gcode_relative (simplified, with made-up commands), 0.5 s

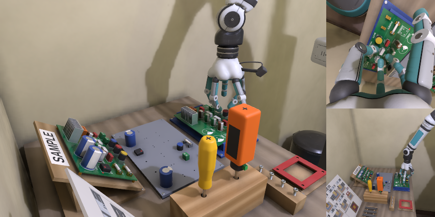R 484 -44 72, 2 8 -100, 99 -11 1, 25, tips 0 -21 146, 98 -32 141, 13 16 147, -12 16 145, -98 -32 140. Base. Camera 790 604 420, -16 -88 -45, -98 19 -3

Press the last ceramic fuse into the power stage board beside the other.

G91 G1 X72.1 Y52.0 Z0.8 A-5.3 B1.2 C-35.6 S27.8
M100 (index) 6.3 -2.2 -5.2
M100 (little) -6.6 -2.1 -5.5
